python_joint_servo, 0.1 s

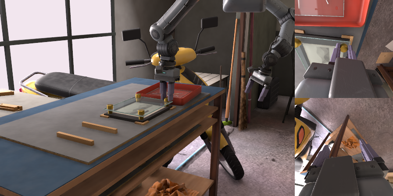R joints -55 26 -62 108 59 -26 142, -67 -121 832, 30 0 -95, -73 65 -23, 94. L joints 11 84 -53 118 -54 -24 10, 249 423 920, 0 0 -100, -97 23 0, 23. Torso joints 579. Base. Camera -167 1670 1260, 36 -90 -25, -93 -37 0
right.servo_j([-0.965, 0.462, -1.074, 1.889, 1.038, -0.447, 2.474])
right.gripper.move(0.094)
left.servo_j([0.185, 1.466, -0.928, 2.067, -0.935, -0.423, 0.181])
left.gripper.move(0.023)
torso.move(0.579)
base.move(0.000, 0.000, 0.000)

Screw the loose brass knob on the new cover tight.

left.servo_j([0.194, 1.467, -0.937, 2.067, -0.934, -0.423, -0.315])
left.gripper.move(0.000)
